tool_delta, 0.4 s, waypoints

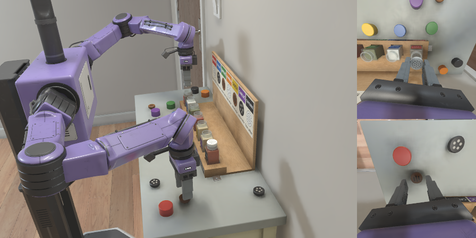R -27 613 715, -1 100 1, -32 -1 95, 47. L 3 518 1305, 0 100 0, 3 0 100, 32. Base. Camera 660, -3 47 88, 100 7 0

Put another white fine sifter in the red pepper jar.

R500500501500500500500 L500500501500500500468 B500500500
